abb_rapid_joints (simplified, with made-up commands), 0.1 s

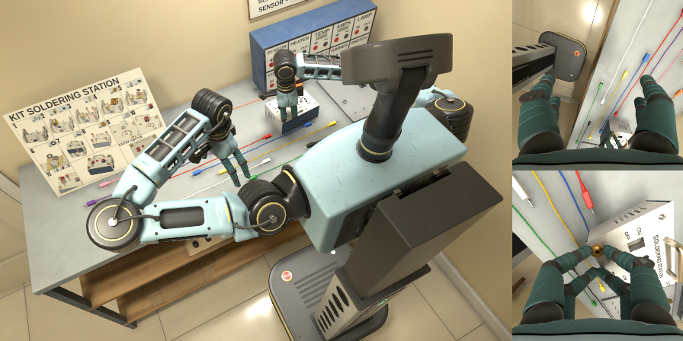R joints 71 19 -74 89 71 -103 87, 469 -48 89, -3 -7 -100, 93 -36 0, 12, tips 18 -14 130, 19 13 131, -19 5 130, -19 -6 130. L joints 145 78 -125 143 -69 94 83, 298 245 216, 0 0 -100, 94 35 1, 112, tips 19 66 131, 19 -66 131, -19 -66 131, -19 66 131. Torso joints 664. Base. Camera -211 353 963, 51 -20 -84, -43 -90 -5
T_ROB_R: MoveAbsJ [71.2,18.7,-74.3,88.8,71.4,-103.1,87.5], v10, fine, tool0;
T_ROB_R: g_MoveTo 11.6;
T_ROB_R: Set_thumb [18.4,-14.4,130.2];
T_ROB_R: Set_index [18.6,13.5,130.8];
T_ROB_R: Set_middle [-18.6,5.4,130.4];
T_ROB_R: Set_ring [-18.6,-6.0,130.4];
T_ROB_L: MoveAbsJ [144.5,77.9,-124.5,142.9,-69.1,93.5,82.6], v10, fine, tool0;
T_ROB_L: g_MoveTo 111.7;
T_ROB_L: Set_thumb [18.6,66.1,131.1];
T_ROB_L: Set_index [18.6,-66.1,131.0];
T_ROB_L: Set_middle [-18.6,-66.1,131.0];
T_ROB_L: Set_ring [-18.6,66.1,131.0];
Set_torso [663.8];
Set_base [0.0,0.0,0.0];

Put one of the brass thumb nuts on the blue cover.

T_ROB_R: MoveAbsJ [70.5,18.5,-73.6,88.6,74.0,-102.9,124.7], v50, fine, tool0;
T_ROB_R: g_MoveTo 0.0;
T_ROB_R: Set_thumb [18.5,-7.4,127.8];
T_ROB_R: Set_index [18.6,0.6,125.8];
T_ROB_R: Set_middle [-18.6,-6.2,125.3];
T_ROB_R: Set_ring [-18.6,5.0,125.3];
T_ROB_L: MoveAbsJ [144.6,77.9,-124.5,142.8,-69.0,93.6,82.5], v10, fine, tool0;
Set_base [-0.1,0.2,0.0];
